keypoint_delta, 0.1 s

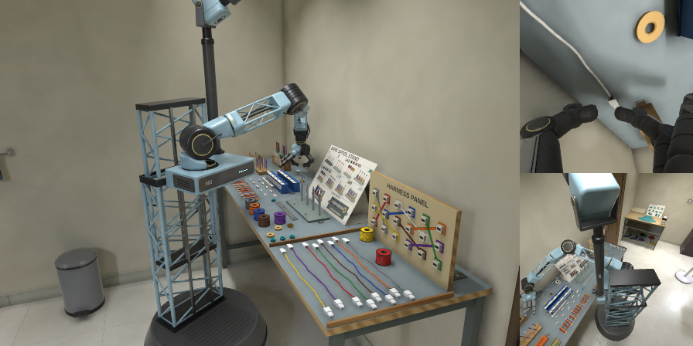R 236 664 2324, 3 92 38, -97 -6 22, 25, tips 0 -25 158, 30 124 157, 0 23 160, -30 122 159. Base. Camera 719, -1 29 96, 100 4 0

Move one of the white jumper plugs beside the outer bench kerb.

R505506514482497519470496496t500500500i500499500m500500500r500502498 B500500500
